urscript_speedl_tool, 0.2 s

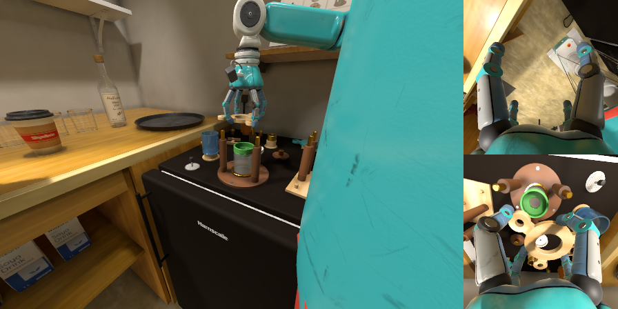R 37 90 433, 0 100 1, -33 -1 94, 107, tips 0 -59 124, 40 0 123, 0 61 124, -39 0 123. L -394 16 34, 0 100 0, 53 0 85, 126, tips 0 73 123, 73 0 123, 0 -73 123, -73 0 123. Base. Head -58 25. Camera 249, 0 42 91, 100 0 0

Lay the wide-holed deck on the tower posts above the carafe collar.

speedl(in_tool([0.028, -0.133, 0.001, 0.00, 0.00, -0.61]), a=5) # right
rq_move(68) # right
set_thumb([0.000, 0.000, 0.000]) # right
set_index([0.000, 0.000, 0.000]) # right
set_middle([-0.005, 0.004, -0.001]) # right
set_ring([0.000, 0.000, 0.000]) # right
speedl(in_tool([0.000, 0.000, 0.000, 0.00, 0.00, 0.00]), a=5) # left
rq_move(0) # left
set_thumb([0.000, 0.000, 0.000]) # left
set_index([0.000, 0.000, 0.000]) # left
set_middle([0.000, 0.000, 0.000]) # left
set_ring([0.000, 0.000, 0.000]) # left
set_base([0.000, 0.000, 0.00])
set_head([0.00, 0.00])
